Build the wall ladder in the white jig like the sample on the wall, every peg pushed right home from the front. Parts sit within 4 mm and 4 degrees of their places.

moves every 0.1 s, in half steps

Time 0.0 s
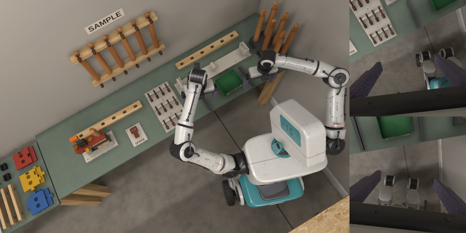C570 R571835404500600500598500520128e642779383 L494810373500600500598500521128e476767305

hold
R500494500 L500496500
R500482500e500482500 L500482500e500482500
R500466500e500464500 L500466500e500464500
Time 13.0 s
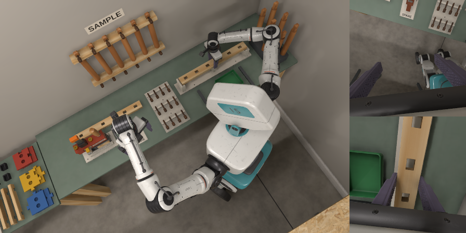C570 R516886467501600499451501587050e587800454 L426789319500600500560500580128e457746255

R500512500
R500510500
R500510500
hold
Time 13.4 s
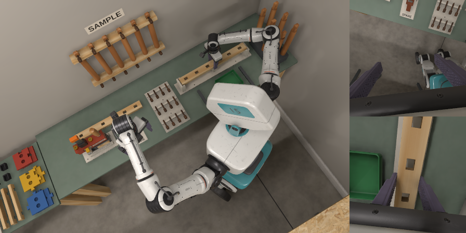C570 R516888467501600499451501587050e587800454 L426789319500600500560500580128e457746255

hold
hold
R502504499499500498520
hold
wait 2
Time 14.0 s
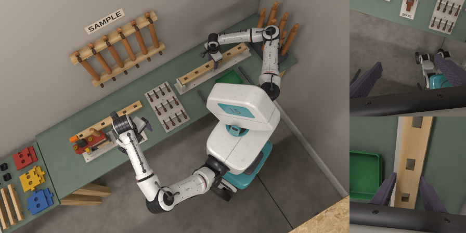C570 R516888467501600500451501587066e587801454 L426789319500600500560500580128e457746255

hold
hold
R500490500
R498474501
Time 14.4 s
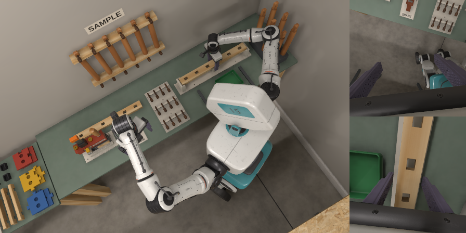C570 R516888467501600499451501587070e586800454 L426789319500600500560500580128e457746255

R510452493500500500488
R529432478
R546420467
R555420459
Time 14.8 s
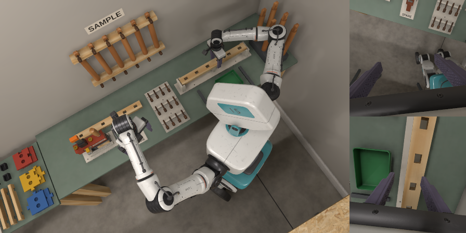C570 R521874463501600500451500587057e595798452 L426789319500600500560500580128e457746255

R550436462
R538458473
R521476484
hold
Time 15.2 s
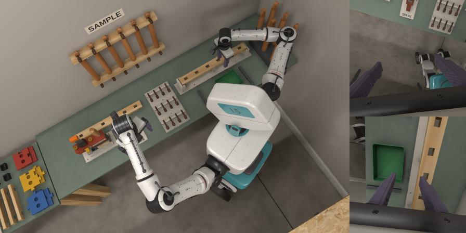C570 R530863457501600500451501587058e604798449 L426789319500600500560500580128e457746255

hold
hold
hold
R499502498
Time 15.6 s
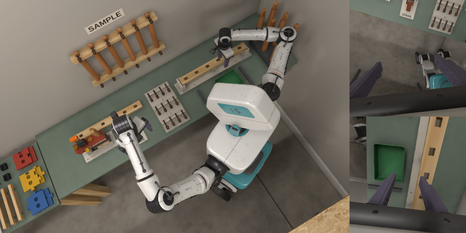C570 R530863456501600499451501587058e604798449 L426789319500600500560500580128e457746255

R494502494499498503500
R488504490499494503500
R484508488497492504500
R482510483497492504500
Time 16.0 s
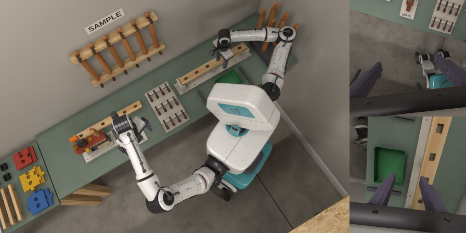C570 R527865454499600498448501585058e603798450 L426789319500600500560500580128e457746255

R477512478497490504500
R472514474497486506500e489510506
R470516469495484507500e489516506
R469518462493484508500e483518507
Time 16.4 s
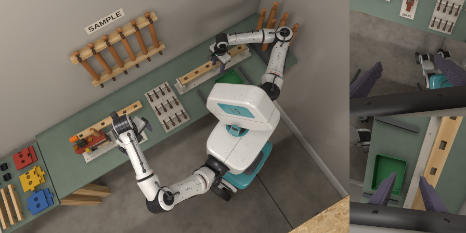C570 R521868448495600495439501579058e600800451 L426789319500600500560500580128e457746255

R463518456491484509500e481518508
R462520450490482512500e481520508
R461522444490482512500e482524505 Le498500501
R460520438489482513500e480528504
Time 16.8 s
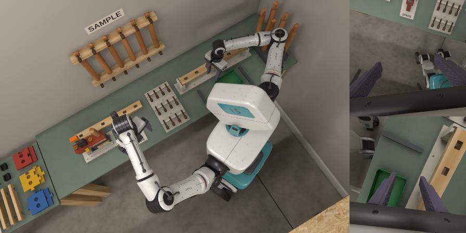C570 R512872436488598487429501570058e596805452 L426789319500600500560500580128e457746255

R459518431485480515500e486536503
R459518427484480517500e485538501
R459516424483482518500e488540499
R462510420481484519500e489544497
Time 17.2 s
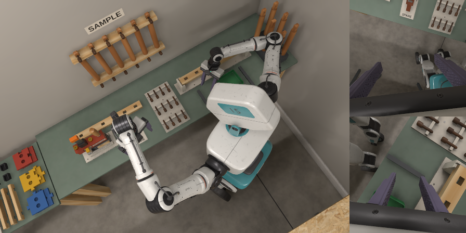C570 R503876420479594472419499559058e592813453 L426789319500600500560500580128e457746255

R464506420479486520500e494548494
R467502418480488522500e497550490
R471498416477488521500e501552488
R477494415474490519500e501554486
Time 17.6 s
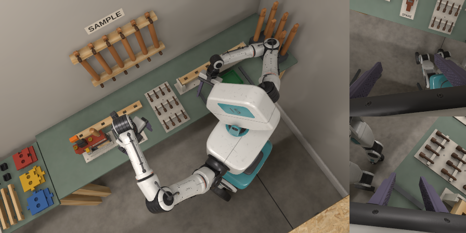C570 R497876401469584455414496551058e590824451 L426789319500600500560500580128e457746255

R483490416473494517500e506556481
R487486421473496517500e513556477
R489482429471498518500e515554474
R489478438473500517500e519552472
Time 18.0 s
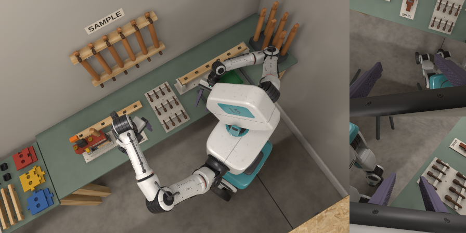C570 R494873385460568438414495550058e592836446 L426789319500600500560500580128e457746255

R491474448474504516500e522550468
R493472456474506516500e526546464
R495474464476508515500e528542463
R495474473478510514500e529538462
